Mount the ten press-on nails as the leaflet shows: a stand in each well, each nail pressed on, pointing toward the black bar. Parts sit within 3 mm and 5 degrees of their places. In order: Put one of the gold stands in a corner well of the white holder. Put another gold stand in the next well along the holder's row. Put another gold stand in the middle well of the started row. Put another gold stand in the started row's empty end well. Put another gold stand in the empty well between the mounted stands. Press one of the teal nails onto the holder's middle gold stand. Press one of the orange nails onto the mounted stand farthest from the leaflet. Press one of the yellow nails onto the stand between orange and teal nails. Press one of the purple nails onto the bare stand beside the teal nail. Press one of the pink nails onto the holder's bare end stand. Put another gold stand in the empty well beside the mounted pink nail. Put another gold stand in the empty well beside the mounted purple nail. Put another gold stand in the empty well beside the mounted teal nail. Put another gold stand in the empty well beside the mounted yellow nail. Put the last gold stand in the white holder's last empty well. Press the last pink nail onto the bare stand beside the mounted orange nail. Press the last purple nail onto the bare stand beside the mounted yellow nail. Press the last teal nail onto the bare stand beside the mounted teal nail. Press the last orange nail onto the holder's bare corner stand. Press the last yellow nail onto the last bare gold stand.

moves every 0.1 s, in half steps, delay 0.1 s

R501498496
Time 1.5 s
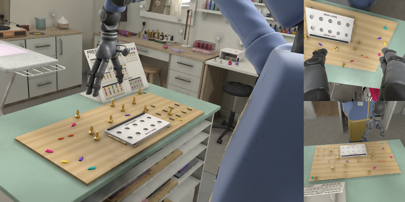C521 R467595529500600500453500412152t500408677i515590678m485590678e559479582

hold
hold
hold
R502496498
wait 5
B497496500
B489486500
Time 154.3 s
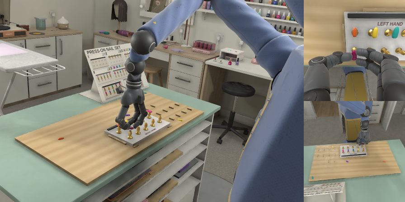C521 R493639528500600500562501578008t500483659i515513660m485515660e561496593

hold
R500498498
hold
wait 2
R501498496
hold
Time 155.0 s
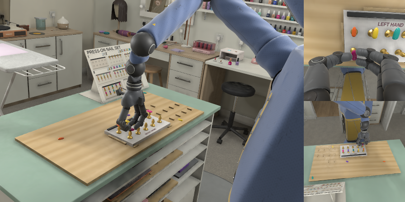C521 R494640528501600500560499580008t500483659i515513660m485515660e560497593

R500500498
hold
hold
hold
Rt500503498i500498500m500498499
R500502498t500504498
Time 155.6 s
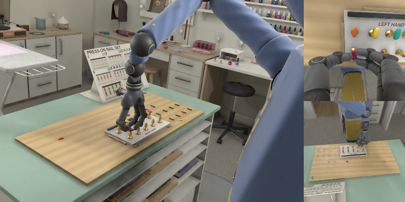C521 R493641528501600500560499580008t500483659i515513660m485515660e560497592

R500504498
R500504498m500497499
R502504498i500497498
R502504498
R502504498
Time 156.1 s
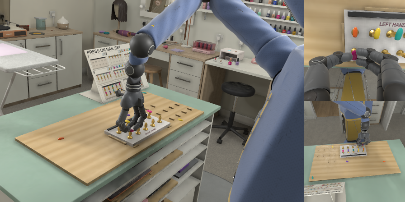C521 R493642528501600500560499580008t500484658i515513660m485515660e559497592

hold
hold
R500498498
hold
hold
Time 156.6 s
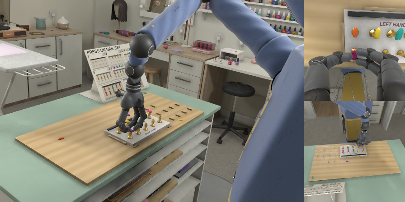C521 R493642528501600500560499580008t500484659i515513660m485515660e559498592

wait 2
Rt500501499i500499499m500499499
Rt500499500i500501500m500501500
Rt500498500i500502500m500502500
Rt500497500i500504500m500504500
Rt500496500i500506500m500504500
hold
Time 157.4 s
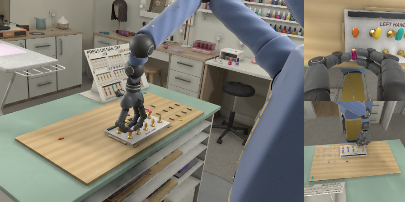C521 R493642528501600500560499580010t500482659i515514660m485516660e559498592

Rt500499500
R502498500
R502492500t500491501i500509500m500509500
R502484502t500486501i500514500m500514500
R500476518500494500500
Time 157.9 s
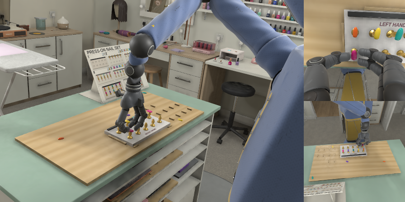C521 R493641528501600500560499580020t500478659i515520660m485520660e559497592

R497470542502486500500t500493500e531510528
R490474577504474499500t500498499e537518539
R488488609506464497500e539532545
R484496627508460497500e539532543
R485502635508458497500e534518531
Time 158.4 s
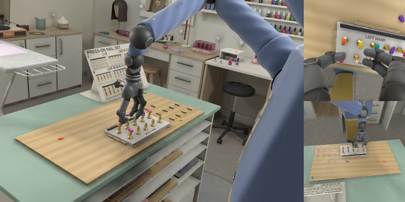C521 R491636544501600503545497589045t500466659i515533660m485533660e568500600

R483506635510456497500e531518528
R483514637510456499500e532536536
R486536629510460499500e520542531
R488552611510464501500
R490552577510474501500
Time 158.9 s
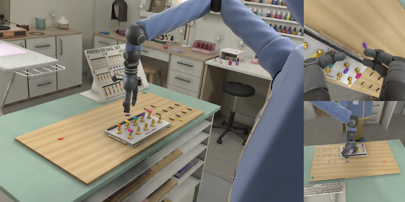C521 R488638577502600509510491599045t500466658i515533660m485533660e577508609

R495534542506486501500e500528512
R498516516504494502500e501524510
Re503512506
hold
R499498496502500500500
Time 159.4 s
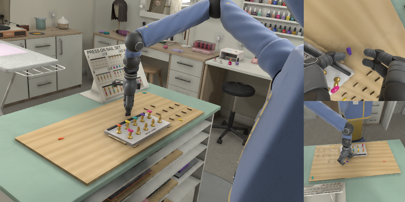C521 R487648592500599513494487599045t500466658i515533660m485533660e579515613

hold
hold
R500500498
R501504496
R499506496
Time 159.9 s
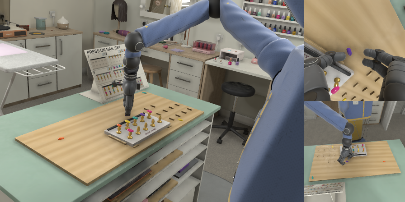C521 R486648592500599514494486599045t500466658i515533660m485533660e578515612

R498508498
R498508498
R500510498
R500508498
R500506498
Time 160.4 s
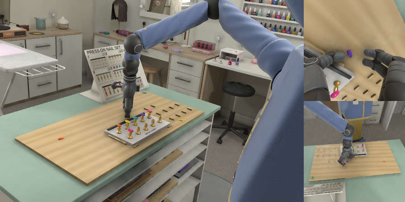C521 R486651592500599514494486599045t500466658i515533660m485533660e577516612

hold
R500498502
R501498508
R501498510
R501498510
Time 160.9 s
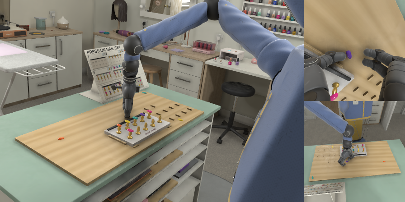C521 R486652593500599514493486599045t500466658i515533660m485533660e577517613

R499498508
R499498508
R499496506
R501496506
R502498500
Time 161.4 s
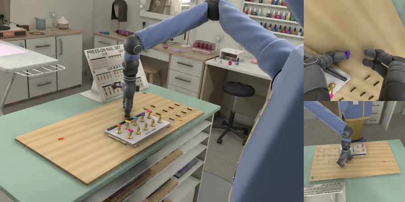C521 R485652596500599514494486599045t500466658i515533660m485533660e578517613

R501498494
R501496490
R501492490
hold
hold
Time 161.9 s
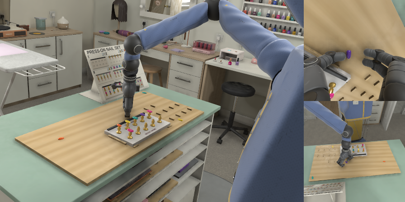C521 R486652595499599514494486599045t500466658i515533660m485533660e578517613

hold
R500488498500504500500t500507500i500493500m500492500
R501476496500512500500i500489500m500489500
R501460496498532500500m500493500
R501452496496550499500t500503500i500495500m500494499
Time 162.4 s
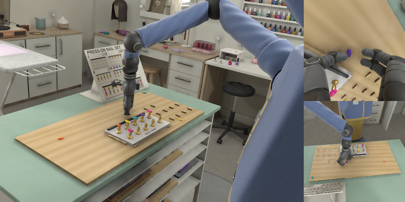C521 R486649595500599514498486599035t500471658i515528660m485528661e578516613

R501464496496566499500t500502500i500497500e495496495
R501482494496578499500t500502500i500499500e488506497
R501494494496582499500t500503500m500499500
R501498496498580502500t500500499i500499500m500499500
R501498496498580502500t500502499i500497499m500497499
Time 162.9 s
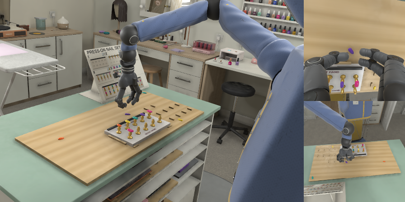C521 R486642594506599508557490582025t500475659i515522660m485522660e578517613

R502498496498582502500t500501500i500499500m500499500e503520508
R502498496498582502500t500503499i500498499m500498499
R501496494499582504500t500501501i500501501m500501501e513516512
R501498496499580504500e510496503
R501498494499580504500
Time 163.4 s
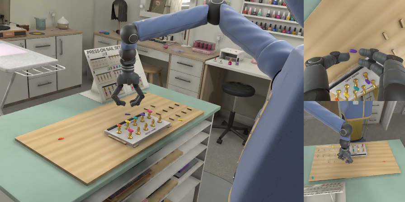C521 R486642593507600501599493512021t500477658i515520660m485520660e580522616

R503498494499582504500i500501500m500501500e515510510
R504498497500582502500
R503496494502582502500
R501498494502582502500
R501498494502582502500e513514510
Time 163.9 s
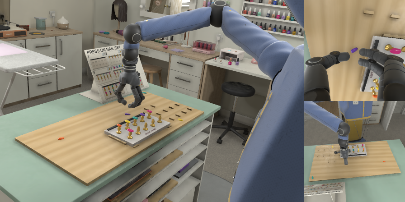C521 R486642592504600498584496446022t500477659i515521660m485522660e584525618

R503498494504582502500e508486499
R501498494504578502500e501482494
R501500494504574501500
R502514496502558500500
R502528496502540500500
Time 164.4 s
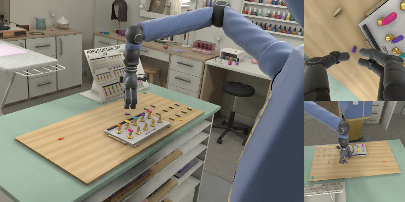C521 R486643591500600500520500402023t500477659i515522660m485522660e585525619

R501530496500520500500
R501522496500506500500
R500510498
hold
hold
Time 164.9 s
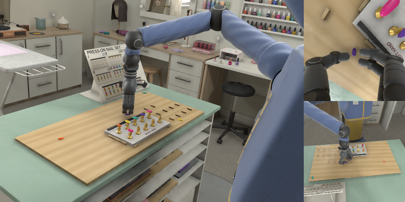C521 R486649591500600500506500400023t500477659i515522660m485522660e584530620

hold
R502502496500502500500t500501500i500499500
R502506496t500502499i500498499m500499499
R502510498500502500500t500504500i500497500m500497500
R500514498500502500500t500501500i500499500m500499500e496502499
R501514496t500501500i500499500m500499500
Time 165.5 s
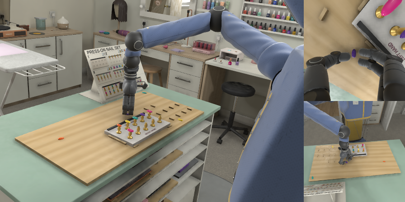C521 R486651591500600500505500400018t500479658i515520660m485520660e584531620

R501510496t500499500
R500506498t500501499i500499499m500499499
R500502498t500502500i500498500m500497500
Rt500501500i500499500m500499500
Rt500502501i500498501m500498501
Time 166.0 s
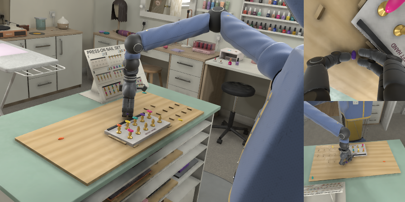C521 R486654591500600500505500400017t500480658i515519659m485519659e583532620

Rt500504500i500495500m500496500
hold
Rt500504500i500495500m500495500
Rt500504500i500495500m500496500
Ri500495500m500496500
Rt500499500i500498500m500501500
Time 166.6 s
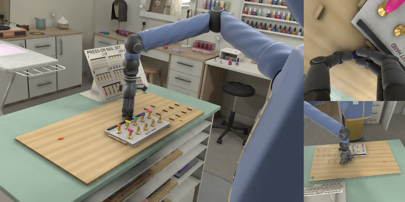C521 R486654591500600500505500400006t500485659i515512660m485514660e584532620

Rt500501499i500499499m500499499
Rt500501498
Rt500502499i500498499m500498500
Ri500498499
hold
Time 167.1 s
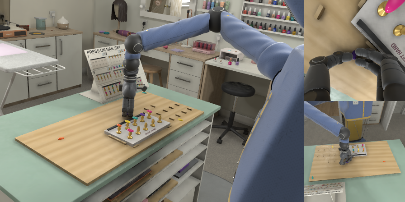C521 R486654591500600500505500400005t500485659i515512660m485513660e584532620

Rm500498499
hold
R500494498
R502490498i500499499
R503484494500496500500
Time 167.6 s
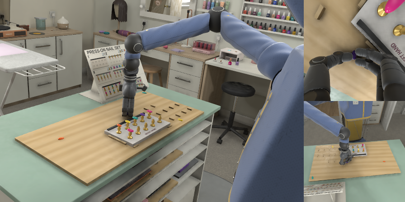C521 R486654591500600500505500400005t500485659i515511660m485513660e584531620

R503476488500488500500
R507452473502466500500i500499500
R513432457502446500500
R517430446500430500500e508448487
R520446440500420500500e504452486
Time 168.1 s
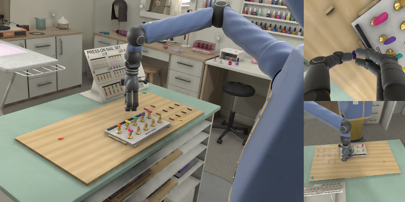C521 R488644586500600501528501404005t500484659i515511660m485513660e585525619

R520468436500416500500e498466488
R518486436500418498500e489478489
R520496436498418498500e486480486
R518496436498416500500e488480486
R520498436500414500500e486482486
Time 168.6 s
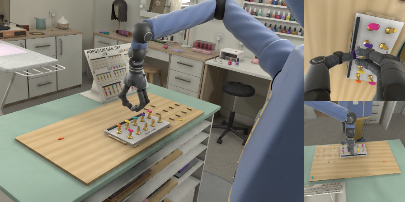C521 R493636568500600500591500458005t500484659i515511660m485513660e584516616

R522500436500416500500e484484486
R520498436498416500500e480482483
R520498436498416498500e478482483
R520498436500418498500e476482481
R520500436500418500500e474484479
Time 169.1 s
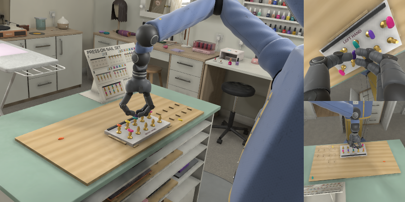C521 R498636551500600500594500535005t500484659i515511660m485513660e579511611

R517504444500426500500e478486483
R514508453498438500500e480492485
R510514467498458500500
R506518483500478500500
R503512492500492500500
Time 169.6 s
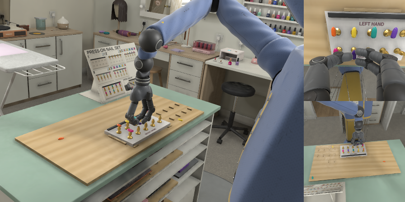C521 R501638539501600500562500579005t500484659i515511660m485513660e573507607

hold
hold
hold
R500500500t500503498i500498499m500498499
R500504500t500504498m500497499
R500504500
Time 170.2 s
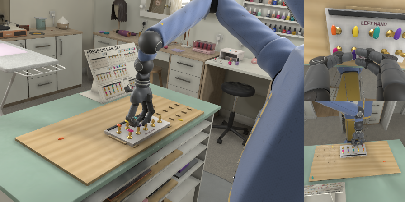C521 R501640539501600500559500581005t500484659i515511660m485513660e572509607

R502504500
R502504498m500497498
R500506498
hold
R500502498
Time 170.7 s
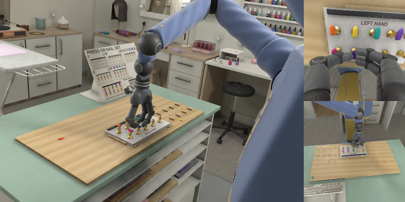C521 R501642539501600500559500581005t500485659i515511660m485513660e572510607

hold
hold
R500498498
hold
hold
hold
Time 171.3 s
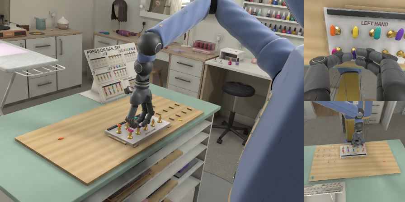C521 R501642539501600500559500581005t500485659i515511660m485513660e572510607

Rt500502499i500499499m500498499
Rt500501500i500499500m500499500
Rt500499500i500501500m500501500
Rt500497500i500503500m500503500
Rt500495500i500505500m500505500
Rt500496500i500506500m500504500
Rt500498500i500504500
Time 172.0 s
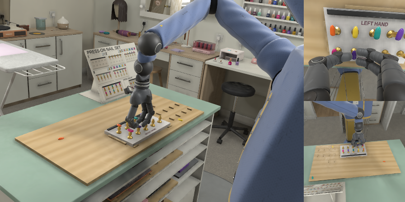C521 R501642539501600500559500581008t500483659i515513660m485515660e572510607

hold
R502496498t500497500i500505500m500504500
R502488500
R503478508t500497500
R504466529
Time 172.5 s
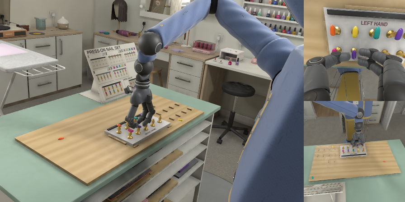C521 R501641539501600500559500581018t500479659i515519660m485519660e572509607

R507466555500502500500
R509478588500506500500e565498530
R511494606500508500500e570508535
R511506602500506500500e562516532
R508512582502504500500e545518526
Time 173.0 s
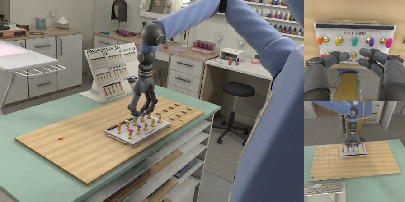C521 R503635554500600500561500579022t500477659i515522660m485521660e587508613

R506516551e522514515
R503516523502502500500
hold
hold
hold
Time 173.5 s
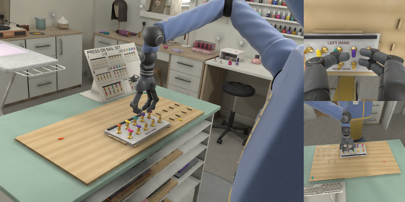C521 R505639570500600499564500577022t500477659i515522660m485521660e593512617

hold
R500504498
R500510498500498500500
R498514498
R498512498500498500500
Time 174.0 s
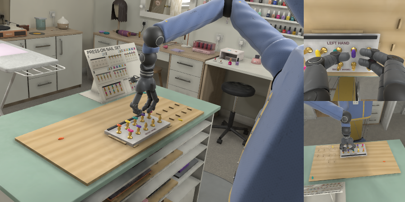C521 R505640570500600500563500577022t500477659i515522660m485521660e593513617

R500506498
hold
Rt500506500i500495500m500495500
Rt500507500
Ri500495500m500495500
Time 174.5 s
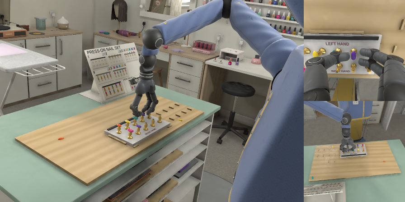C521 R505642570500600500563500578021t500478659i515521660m485521660e592514618

Rt500504500i500495500m500495500
Rt500503500i500495500m500495500
Ri500495500m500495500
Rt500503500i500495500m500495500
Rt500499500i500495500m500500499
